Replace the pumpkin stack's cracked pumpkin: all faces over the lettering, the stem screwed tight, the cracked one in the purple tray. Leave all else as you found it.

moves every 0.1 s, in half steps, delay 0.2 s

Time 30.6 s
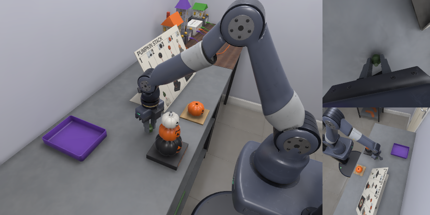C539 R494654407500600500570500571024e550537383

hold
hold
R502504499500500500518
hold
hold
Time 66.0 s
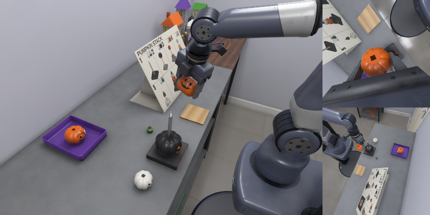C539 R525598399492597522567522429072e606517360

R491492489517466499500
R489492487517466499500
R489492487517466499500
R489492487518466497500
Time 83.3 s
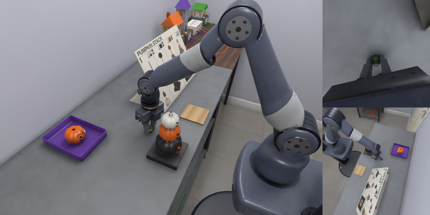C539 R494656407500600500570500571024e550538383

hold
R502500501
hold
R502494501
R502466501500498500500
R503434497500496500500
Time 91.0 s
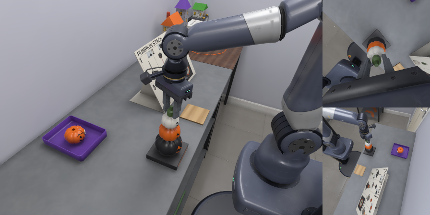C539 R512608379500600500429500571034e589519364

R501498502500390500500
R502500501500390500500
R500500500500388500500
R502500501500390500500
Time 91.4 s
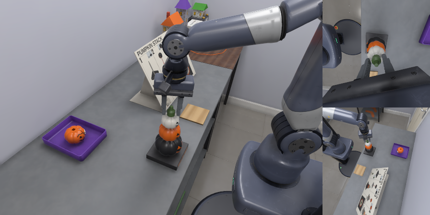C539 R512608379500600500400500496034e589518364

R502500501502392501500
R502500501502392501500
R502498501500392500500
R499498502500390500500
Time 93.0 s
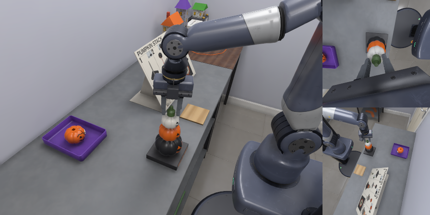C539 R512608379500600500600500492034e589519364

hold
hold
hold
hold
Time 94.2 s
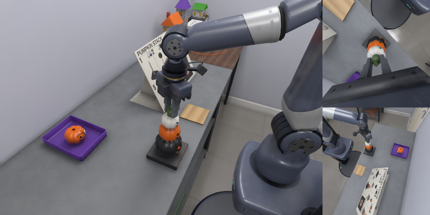C539 R512608379500600500548500412025e589519364

R502500499500600500500
R502500499498602499500
R502500499498602501500
R502498499498602501500
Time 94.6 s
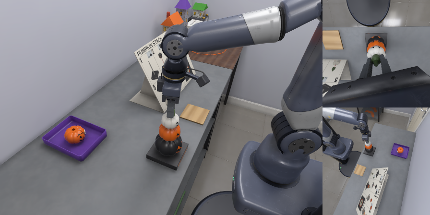C539 R512608379500600500474500404025e589519364

R502498499498602501500
R502498499498600501500
R502498499498602501500
R502498499498600501500
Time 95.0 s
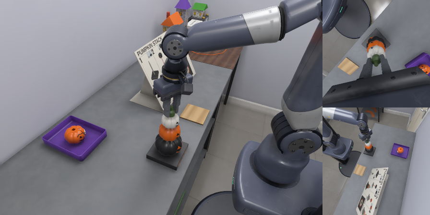C539 R512608380500600501414501450025e589519364

R501498498498600501500
R501498498498600501500
R501498498499600502500
R501498498499604502500
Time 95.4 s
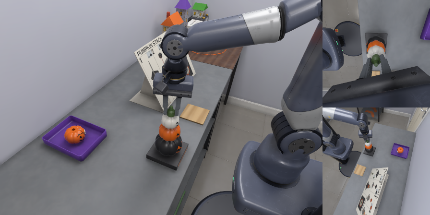C539 R512608380501600500403501523025e589519364

R501498498499602502500
R501498498499600502500
R501498498499598502500
R501498498499594502500
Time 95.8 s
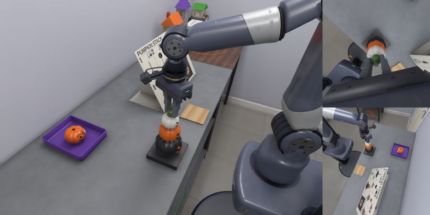C539 R512608380501600500447500585025e589519364

R501498498499560502500
hold
hold
hold
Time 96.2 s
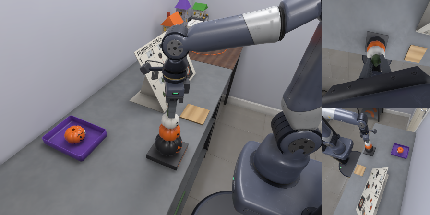C539 R512608379501600500498500600025e589519364

R500498500499500502510
hold
hold
hold
R500500500500474500500
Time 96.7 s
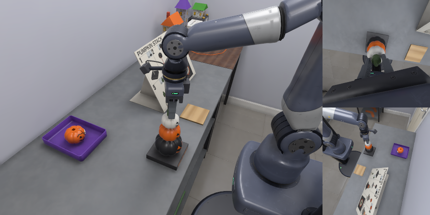C539 R512608379500600500499500600035e589519364

R500500500500430500500
R502498501500400500500
R502498501502392501500
R501498502501390502500
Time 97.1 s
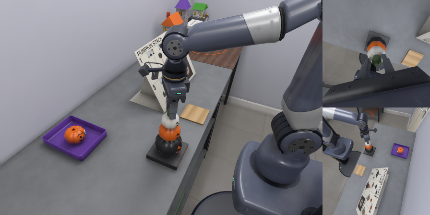C539 R512608379500600500474500597035e589519364

R502500501500388500500
R502500501500390500500
R500500500500388500500
R502498501500390500500
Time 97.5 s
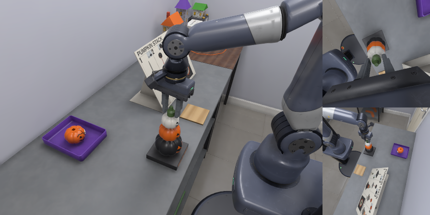C539 R512608379500600500411500546035e589518364

R502500501500392500500
R501500502500392500500
R501500502502390501500
R500498500502388501500
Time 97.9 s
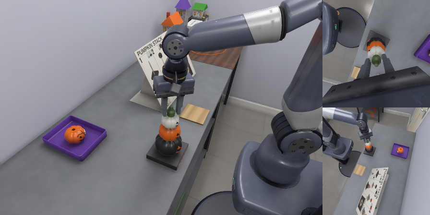C539 R512608379500600500407500464035e589518364

R500498500500390500500
R502500501500392500500
R502500501500392500500
R502498501500390500500
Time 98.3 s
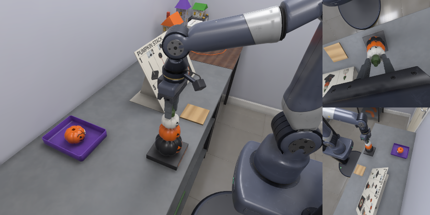C539 R512608379500600500464500407035e589519364

R501500502502388501500
R501500502502390501500
R502498501500390500500
R500498500500390500500
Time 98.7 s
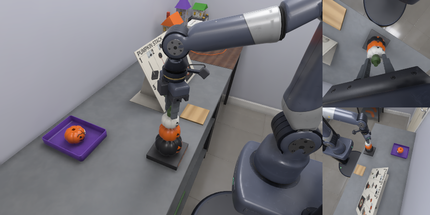C539 R512608379500600500545500411035e589518364

R500500500500390500500
R502500501502416501500
R502500501500460500500
R502498501500490500500
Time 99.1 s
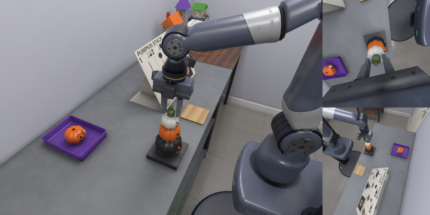C539 R512608379500600500596500474035e589519364

hold
R502500501500500500478
hold
hold
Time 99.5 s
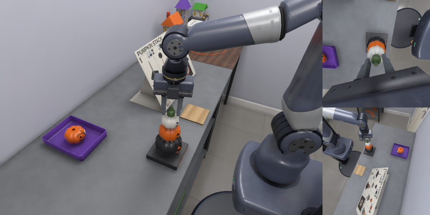C539 R512608379500600500600500491035e589519364

hold
hold
hold
R502498501500548500500
R502498501500594500500
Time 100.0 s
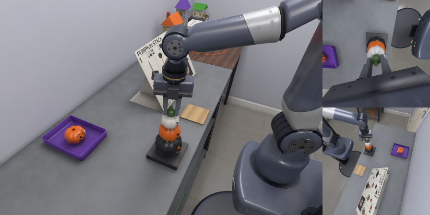C539 R512608379500600500600500491025e589519364

R502498501500608500500
R502498501500608500500
R502498501500610500500
R502498501498610499500
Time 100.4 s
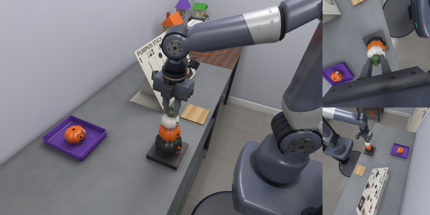C539 R512608379500600500580500440025e589519364

R502498501498610501500
R502498501499610502500
R502498499498612499500
R502498499498610499500
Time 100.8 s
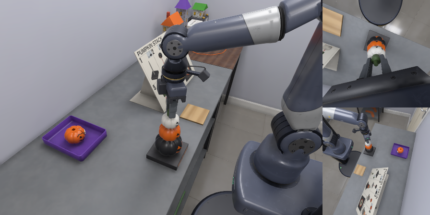C539 R511608379500600500510500400025e589519364

R502498499498608499500
R502498499498608501500
R502498499498610501500
R502498499498612501500
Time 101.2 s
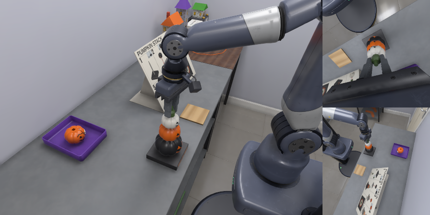C539 R512608380500600501432501427025e589519364

R502498499498610501500
R501498498498608501500
R501498498498610501500
R501498498498612501500
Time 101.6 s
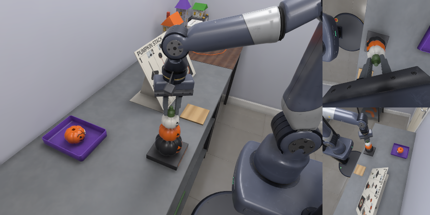C539 R512608380501600501400500501025e589519364

R501498498499612502500
R501498498499608502500
R501498498499610502500
R501498498499604502500
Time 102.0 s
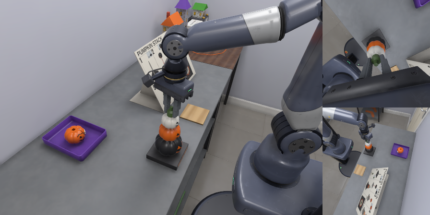C539 R512608380501600500434500575025e589519364

R501498498499564502500
hold
hold
hold
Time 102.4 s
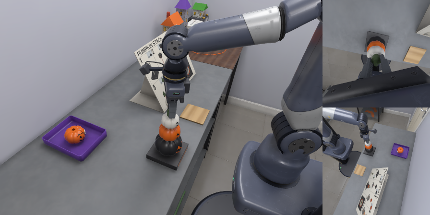C539 R512608379501600500497500600025e589519364

R500496500499500502510
hold
hold
R500500500
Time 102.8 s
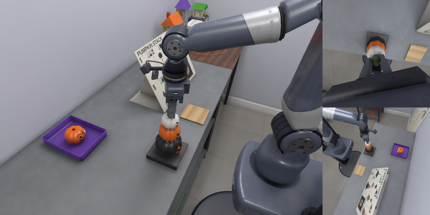C539 R512608379500600500498500600031e589519364

R500500500500474500500
R502500501500430500500
R502500501500400500500
R502500501500392500500
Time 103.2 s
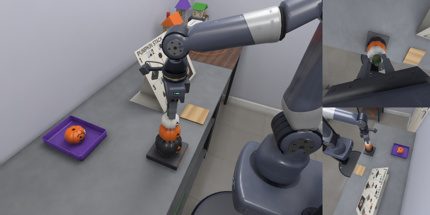C539 R512608379500600500483500599035e589519364

R499500502500390500500
R501498502502392501500
R502498501501392502500
R502498501500390500500
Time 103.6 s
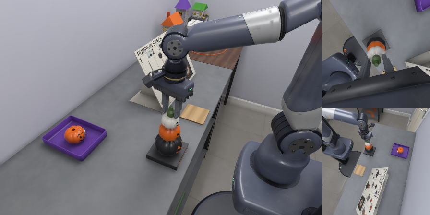C539 R512608379500600500417500555035e589519364

R502500501500390500500
R500500500500390500500
R502500501500392500500
R501500502500392500500
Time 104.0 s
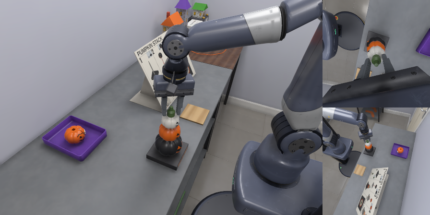C539 R512608379500600500403500475035e589518364

R501498502500390500500
R500498500502390501500
R500500500502390501500
R502500501500390500500
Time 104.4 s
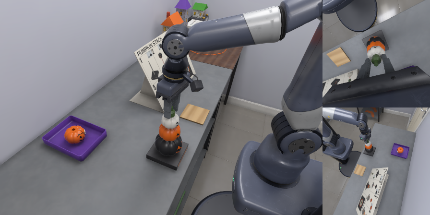C539 R512608379500600500453500412035e589519364

R502500501500392500500
R502498501500392500500
R502498501502390501500
R501500502502390501500
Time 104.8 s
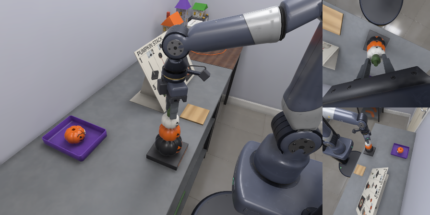C539 R512608379500600500533500406035e589519364

R502500501500390500500
R500500500500392500500
R500498500500416500500
R502498501500460500500
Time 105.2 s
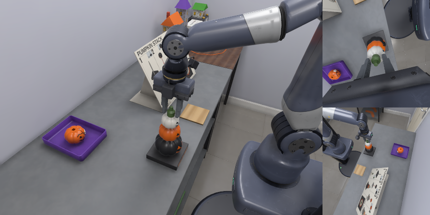C539 R512608379500600500593500462035e589519364

hold
R501500502
R501500502500500500478
hold
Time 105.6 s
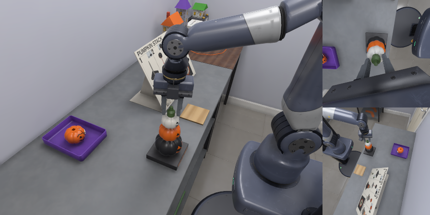C539 R512608379500600500599500489035e589519364

hold
hold
hold
hold
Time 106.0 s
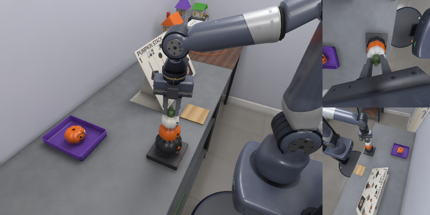C539 R512608379500600500599500489024e589519364

R502500501500546500500
R502500501500592500500
R502498501500606500500
R502498501500604500500
R502498501500606500500
